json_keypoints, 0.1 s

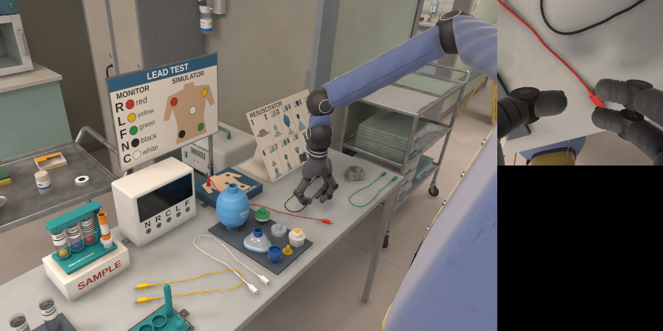R 659 -364 77, -4 -2 -100, -28 -96 3, 24, tips 0 -24 159, 15 23 160, -15 23 161. Base. Camera 31 584 862, 61 -61 -50, -69 -72 2
{"arm": {"points": [663.6, -362.0, 197.2, 665.0, -343.0, 76.7, 652.7, -385.2, 77.9], "thumb": [0.0, -23.7, 158.8], "index": [15.2, 22.9, 160.5], "middle": [-15.2, 22.5, 160.7]}, "base": [0.0, 0.0, 0.000]}

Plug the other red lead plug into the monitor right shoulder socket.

{"arm": {"points": [654.9, -366.5, 185.6, 639.4, -350.3, 65.6, 642.4, -394.1, 67.4], "thumb": [0.0, -23.5, 158.7], "index": [15.2, 23.0, 160.4], "middle": [-15.2, 22.6, 160.6]}, "base": [0.0, 0.1, 0.000]}
